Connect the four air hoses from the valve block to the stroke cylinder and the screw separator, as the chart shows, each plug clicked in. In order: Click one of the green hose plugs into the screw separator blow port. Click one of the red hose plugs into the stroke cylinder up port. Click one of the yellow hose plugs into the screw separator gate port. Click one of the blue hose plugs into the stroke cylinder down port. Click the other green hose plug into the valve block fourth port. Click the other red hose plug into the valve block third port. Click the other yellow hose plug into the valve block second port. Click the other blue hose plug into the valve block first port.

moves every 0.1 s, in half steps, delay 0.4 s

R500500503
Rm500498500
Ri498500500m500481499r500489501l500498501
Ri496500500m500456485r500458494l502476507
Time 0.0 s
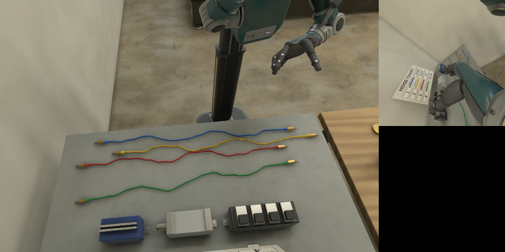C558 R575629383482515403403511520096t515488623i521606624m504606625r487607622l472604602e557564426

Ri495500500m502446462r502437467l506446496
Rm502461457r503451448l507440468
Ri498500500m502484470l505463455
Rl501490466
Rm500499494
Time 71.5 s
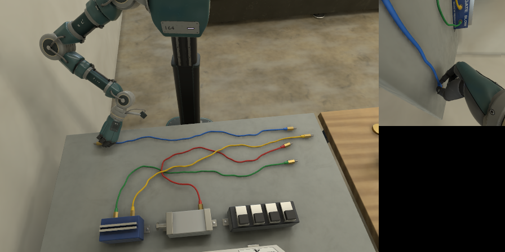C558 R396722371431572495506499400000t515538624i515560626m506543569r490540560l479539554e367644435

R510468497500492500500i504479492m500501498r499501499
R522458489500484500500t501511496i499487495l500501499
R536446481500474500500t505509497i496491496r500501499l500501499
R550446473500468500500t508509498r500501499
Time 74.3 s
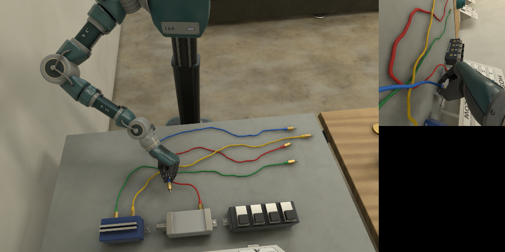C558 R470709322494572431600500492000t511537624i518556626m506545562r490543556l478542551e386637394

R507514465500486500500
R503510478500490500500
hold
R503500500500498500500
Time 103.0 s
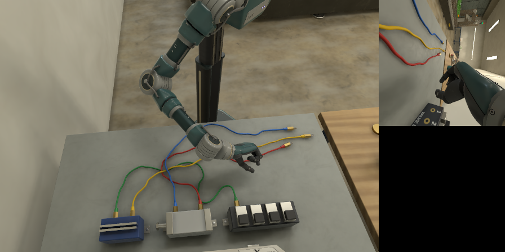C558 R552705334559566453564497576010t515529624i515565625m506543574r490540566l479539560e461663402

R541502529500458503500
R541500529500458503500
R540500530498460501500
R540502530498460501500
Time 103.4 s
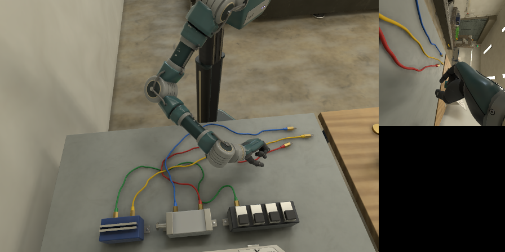C558 R561705340569567471541497591010t515529624i515565625m506543574r490540566l479539560e467663393

R539502529500460503500e561510468
R537504527500460503500
R535506524500460503500
R531506522500460503500
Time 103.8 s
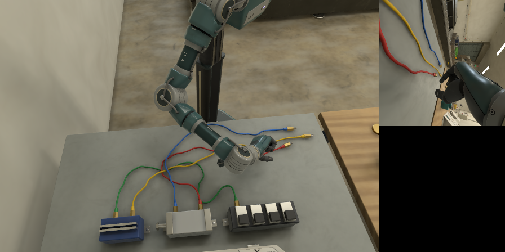C558 R569706346573568491514499599010t515529624i515565625m506543574r490540566l479539560e476664384

R528508521498462501500
R534516529498472501500
R543526538498482501500
R540532538500488503500
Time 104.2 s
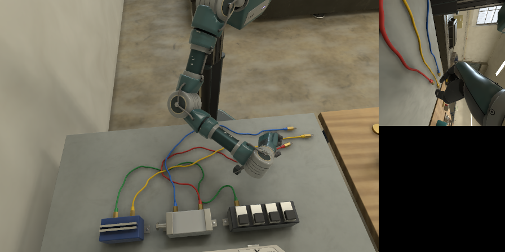C558 R576707351571569511486499599010t515529624i515565625m506543574r490540566l479539560e488665378

R531530529498490501500
R519522519
R510514513
hold
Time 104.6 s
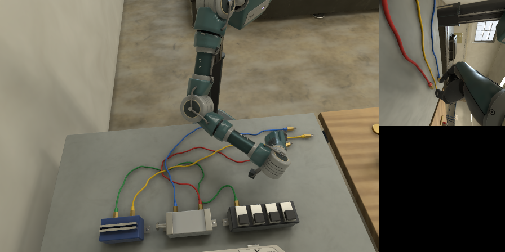C558 R584712358567570524467499594010t515529624i515565625m506543574r490540566l479539560e502667375

hold
hold
R501512502500498500500
R501522502
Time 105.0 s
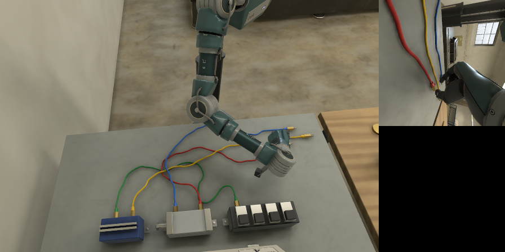C558 R587716361567570525465500594010t515529624i515565625m506543574r490540566l479539560e504668376

R501526502
R501522502
R500518503
R501514504
R500508503
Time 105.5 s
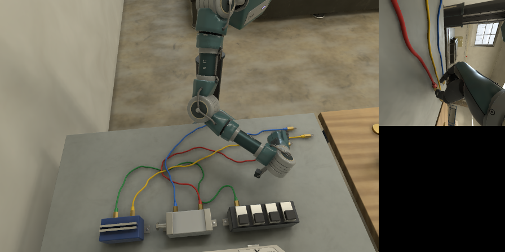C558 R587718361566570526464499593010t515529624i515565625m506543574r490540566l479539560e505669376

Rt501501500
Rt502506499i501494499m500500499r500500499l500500499
Rt502511497i502489497m500500497r500500497l501500497
Rt502514496i502486496
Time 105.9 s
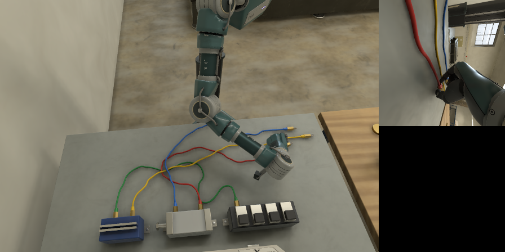C558 R587722361567570526464500593009t514529624i515565625m506543574r490540566l479539560e507669376

Rt502510497m500500497r500500497l501501497
Rm500500497r500500497l501500497
Rm500500497r500500497l500500498
Ri502489497m500500497r500500497l500500498
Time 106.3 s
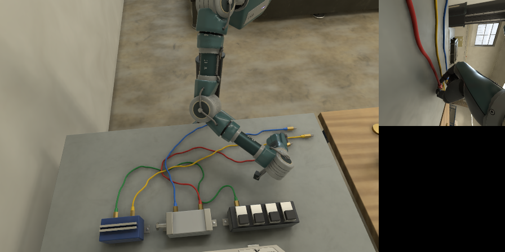C558 R587722361567570526464499593004t514534623i515563625m506543573r490540565l479539558e507669376

Ri502488497m500500497r500500497l500500498
Rm500500497l500501498
R500498500t501511496i503483494m500500497r500501498l500501498
R500486500t501513496i503482493
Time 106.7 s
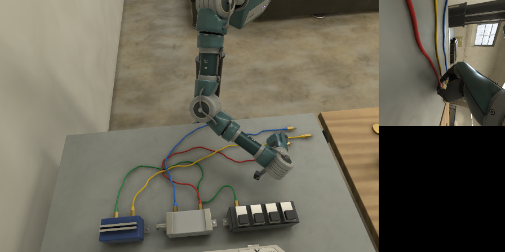C558 R587722361567570526464499593000t515538622i515561624m506543569r490540561l479539555e507669376

R497474500498504501500t501514495i503482493m500501498r500501499l500501499
R493468500498510501500t501510497i502489496r499501499e476500505
R486462498498520501500t501505499i501495499l500501499
R480452493500528500500m500501499r500501499
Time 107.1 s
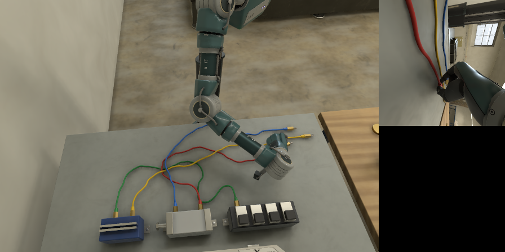C558 R587722361566570526464499593000t515538622i516560625m506543565r490540558l479540552e507669376

R473448483500534500500t501507498i501493498r500501499
R462458476500538500500
R461472474500540500500t501509497i501491497
R466484481500542500500t501507498i501493498
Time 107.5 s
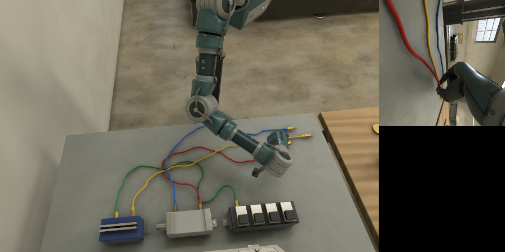C558 R586717360567571521471500596000t515537623i516559625m506544563r490542557l478541551e502669377

R470494483499542498500t501505498i501494498r500501500
R469498481499540498500e447500536
R463500477500540500500t501507498i501493498
R462500476500540500500
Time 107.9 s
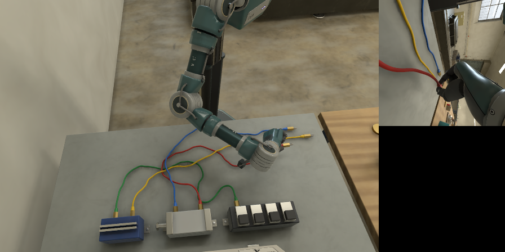C558 R579708355570571503496500600000t515537623i516559625m506545563r490542556l478542551e488667380

R462500476500540500500
R462500476500540500500
R462500476500542500500
R461500474500542500500
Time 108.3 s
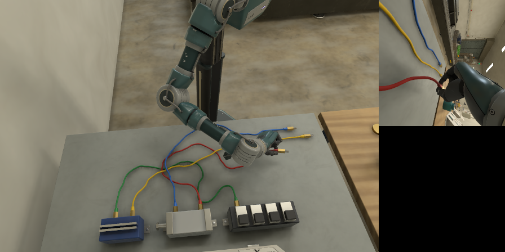C558 R573707349569571483524500597001t515536623i516559625m506545563r490543556l478542551e477666387

R464500475498540501500
R464500475498540501500e475502541
R464500475498540501500t502508498
R464500475500542500500
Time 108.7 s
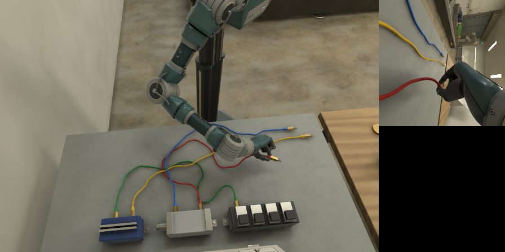C558 R565707343561571465550499586000t515537623i516559625m506545563r490543556l478542551e468664394

R467500475500540500500
R468502477500540500500
R475500479498540501500i501492498
R481500481498540501500
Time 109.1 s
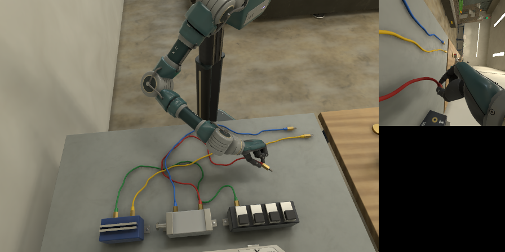C558 R557708337549571449572500569000t515537623i516559625m506545563r490543556l478542551e462664402

R485502483498536501500t502509497i501491497
R487504482500530500500
R488506477500524500500t501508498
R487510465500520500500i501492498
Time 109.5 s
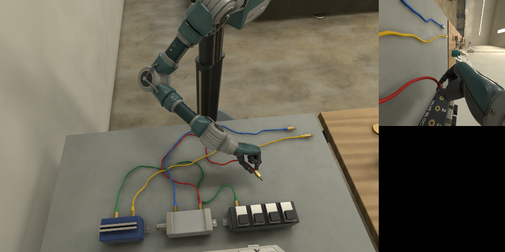C558 R550708331533571438589499546000t515537623i516560625m506545563r490543556l478542551e459664408

R488514460498520501500
R492516459498518501500
R499516466500518500500t502510497i502489497
R503514470500514500500t501509497i501490497
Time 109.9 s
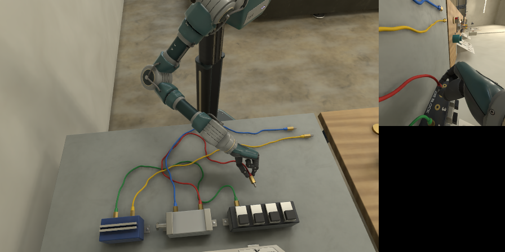C558 R547709326519571432597499526000t515537624i516559625m506545562r490543556l478542551e461668412

R504510482500510500500t502511496i502489496
Rt501509497i501491497
R500500500498502501500
R501498502
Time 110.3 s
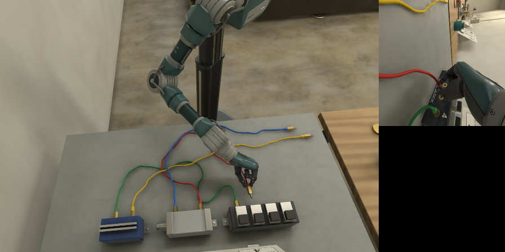C558 R544712318509571430599499513000t515537624i516559626m506545562r490543556l478542551e467672411

hold
hold
hold
R499496496503502500500t502510496i502489496
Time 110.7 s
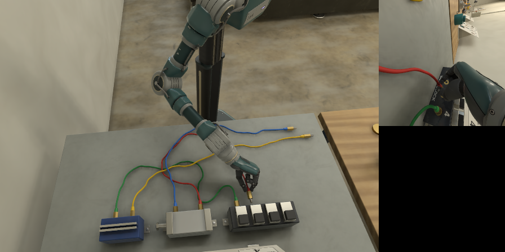C558 R545713315506571430600500508000t515537624i516559625m506545562r490543556l478542551e470674411

R497494490506504501500t501512496i502488496
R498494484
R502496486503500500500
R503498488502500499500
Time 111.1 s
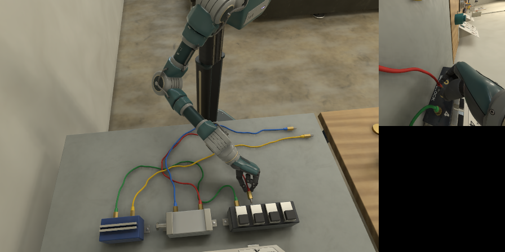C558 R545713315506571429600500508000t515537624i516559625m506545562r490543556l478542551e470674411

R500498487
R500498487
R502498486
R501498482t501515494i502486495
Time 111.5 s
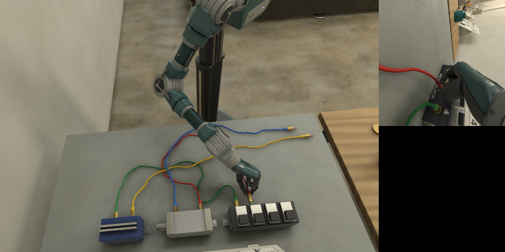C558 R545713311505573432600500507000t515537624i516559625m506545562r490543556l478542551e471674408

R500498480t501518493i503483494
R501498477t501520492i503480492
R501496477t502522490i504478490
R499496471t502525489i505475489
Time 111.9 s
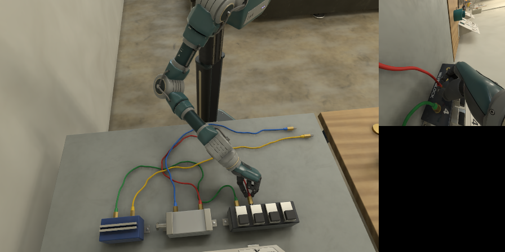C558 R545713309505573432600499506000t516538624i516559625m506545562r490543556l478542551e472674405

R499496468t501526488
Rt501525489i505474488
hold
hold
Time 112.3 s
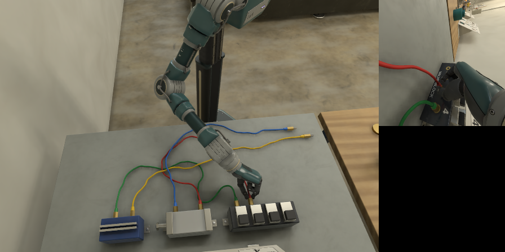C558 R545713308505574432600499507000t517538624i516558625m506545562r490543556l478542551e473673404

R499500488
R499502498
R499502506
R500502513e491498512
R500502513
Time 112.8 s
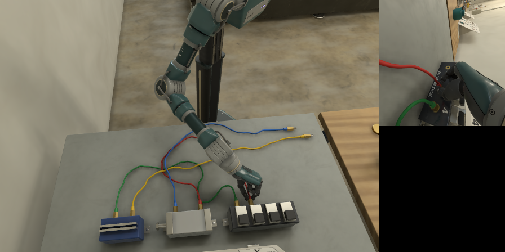C558 R545712306506574433600499507000t518538624i517558625m506545562r490543556l478542551e473673402

hold
hold
R500498507t503519492i504480491
Rt501507498i501493498
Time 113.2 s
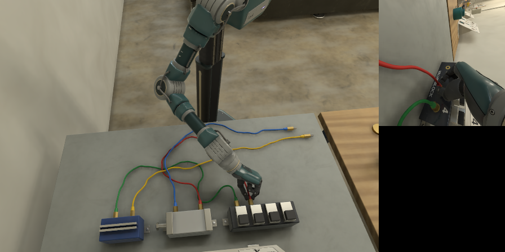C558 R545713307505573432600499506000t516538624i516558625m506545562r490543556l478542551e472673404

R499498506t500499500i499501500
R499498506t500499500i497502500
R500484510t501498500i499502500
R501470522500498500500t501498500i499502500
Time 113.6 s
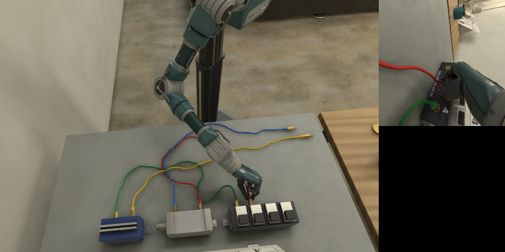C558 R545713307505572431600499506000t516538624i518558625m506545562r490543556l478542551e472673404

R507464537500492500500t500495500i499503500m500500502r500499501l500499501
R515466551499484498500t500495500r500500503
R530472565499472498500i499502500m500499507r500498506l501498505
R542478574500466497500t499497501m500497506r500499503l501499504
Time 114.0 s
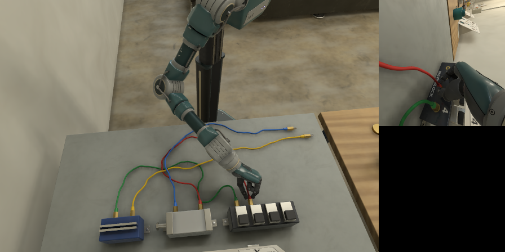C558 R545712308505573432600499506001t515536624i517560625m506545562r490543556l478542551e472673405

R545488568500462497500m500499506r500497504
R544494557500462497500t500499500m500500505r500498504l500500502
R544498547500460497500m500501504
R545498541500460497500l500500502
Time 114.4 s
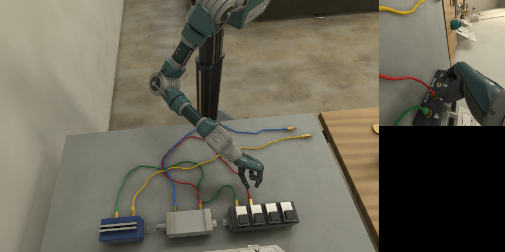C558 R548705317512572432599499517008t515531624i516564626m506544566r490542559l478540553e467671407

R548500542499460498500r500501501l500500502
R549502543499460498500r500501501
R550504545500460497500l500500502
R552502544500460497500
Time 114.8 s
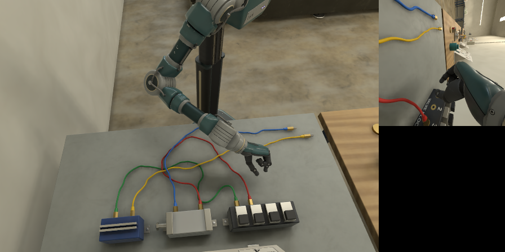C558 R558704330531572438591498542009t515529624i515564626m507543573r490539564l478540557e464667405

R554502542500462497500l501500501
R555502544499462498500
R553504545499460498500
R553502545500460500500
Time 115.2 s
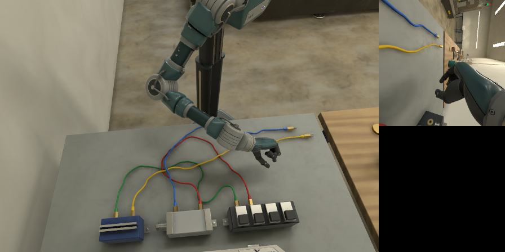C558 R568705338548571449575497566009t515529624i515564626m507543574r490540566l478539559e467667399

R552502544500460500500
R552502544498460501500
R552502544497460500500
R552502541498462501500
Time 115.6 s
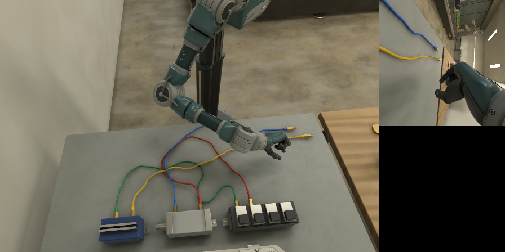C558 R579705347560571463555497584009t515529624i515564626m507543574r490540566l479540560e475669392

R549502539498462501500
R543504535498462501500
R539508533500464500500
R537512533500470500500
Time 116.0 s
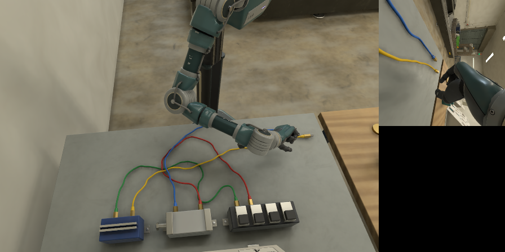C558 R590706356568571480530498595009t515529624i515564626m507543574r490540566l479540560e486670386

R543520538498478501500e556512501
R545528541498488501500
R540532540500492500500
R527528530500494500500
